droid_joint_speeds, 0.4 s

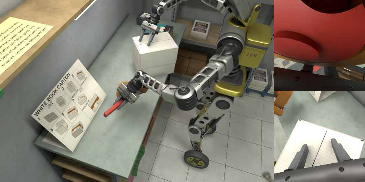R joints 98 24 -106 83 112 -44 -22, 535 13 239, 18 56 -81, 95 -31 0, 59. L joints 66 68 -86 98 31 -72 -56, 507 482 144, 45 55 -70, -89 31 -33, 22. Torso joints 475. Base. Camera 128 1109 1082, 26 -61 -75, -92 -39 0

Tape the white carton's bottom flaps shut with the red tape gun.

[0.00, 0.00, 0.00, 0.00, 0.00, 0.00, 0.00, 0.46, 0.03, 0.06, 0.15, 0.49, -0.53, 0.44, 0.12, 1.00, 0.001, 0.000, 0.000, 0.000]
